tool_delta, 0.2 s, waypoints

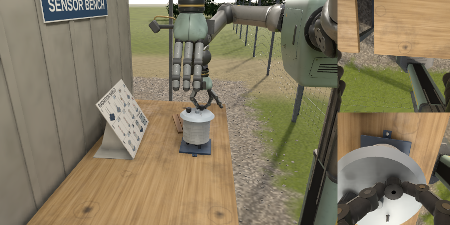R 159 454 1205, 3 100 -1, 100 -3 6, 18, tips 0 -19 144, 23 87 141, 0 16 146, -23 88 140. L 51 164 643, 0 100 0, 16 0 99, 126, tips 0 76 145, 23 -74 147, 0 -74 147, -23 -74 147. Base. Camera 660, 0 38 93, 100 0 0

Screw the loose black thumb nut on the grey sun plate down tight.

R500501499500498553486t500525488i500493504m500464480r500493504 L499500500 B500500500
